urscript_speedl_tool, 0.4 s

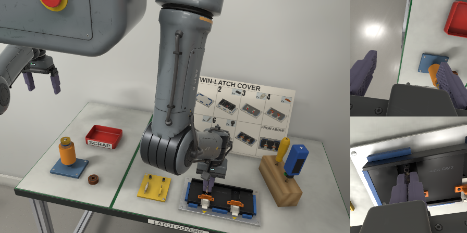R 175 767 712, 0 100 0, 98 0 -19, 6. L -443 566 965, 6 100 -1, 98 -6 -19, 94. Base. Camera 1614, 4 56 83, 100 -8 0

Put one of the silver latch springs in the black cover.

speedl(in_tool([0.000, 0.000, 0.016, 0.00, 0.00, 0.00]), a=5) # right
rq_move(255) # right
speedl(in_tool([0.000, 0.000, 0.000, 0.00, 0.00, 0.00]), a=5) # left
rq_move(0) # left
set_base([0.000, 0.000, 0.000])
